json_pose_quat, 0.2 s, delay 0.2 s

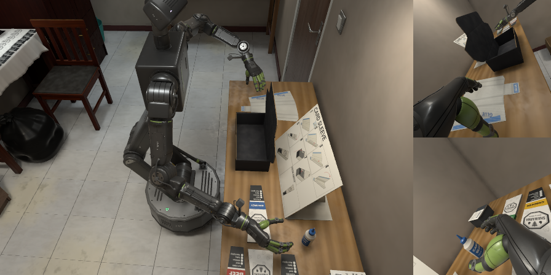R 514 -593 894, 96 22 -17, 23 -97 0, 76, tips 15 1 125, 21 93 126, 4 92 125, -12 93 122, -28 94 108. L 435 277 890, 11 -21 -97, -49 84 -24, 96, tips 15 12 123, 21 -106 124, 4 -106 125, -13 -107 122, -28 -104 102. Base. Camera 294 -1046 1901, -7 67 -74, 100 7 -3
{"right": {"position": [0.514, -0.593, 0.894], "rotation": [0.072, -0.759, -0.088, -0.641], "gripper": 0.076, "thumb": [0.015, 0.001, 0.125], "index": [0.021, 0.093, 0.126], "middle": [0.004, 0.092, 0.125], "ring": [-0.012, 0.093, 0.122], "little": [-0.028, 0.094, 0.108]}, "left": {"position": [0.435, 0.277, 0.890], "rotation": [0.027, -0.258, 0.959, -0.117], "gripper": 0.096, "thumb": [0.015, 0.012, 0.123], "index": [0.021, -0.106, 0.124], "middle": [0.004, -0.106, 0.125], "ring": [-0.013, -0.107, 0.122], "little": [-0.028, -0.104, 0.102]}, "base": [0.000, 0.000, 0.000]}

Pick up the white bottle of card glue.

{"right": {"position": [0.551, -0.593, 0.879], "gripper": 0.066, "thumb": [0.015, 0.007, 0.125], "index": [0.021, 0.087, 0.126], "middle": [0.004, 0.085, 0.125], "ring": [-0.012, 0.086, 0.122], "little": [-0.027, 0.087, 0.110]}}
